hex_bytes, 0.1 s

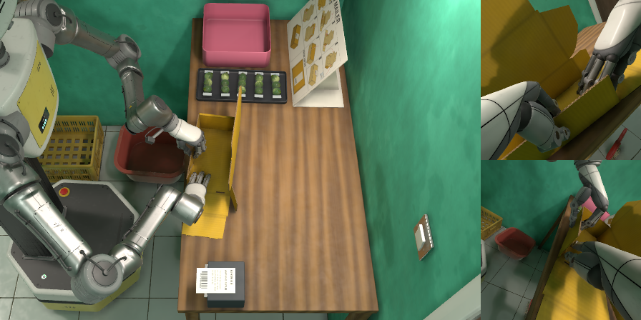R -98 1616 799, 0 100 2, 15 -2 99, 39, tips 30 105 101, 29 154 106, 5 166 110, -20 157 105. L -101 1572 973, 9 100 -2, -98 9 19, 0, tips 17 -41 133, 22 -55 134, 7 -54 134, -11 -53 130. Base. Camera 2418, 3 85 52, 100 -4 0

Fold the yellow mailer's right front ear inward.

7697AA72881A804885A608008008007FF7F2811800800800800800800800800800800800800FE880080C800800800800800800800800800800800800800
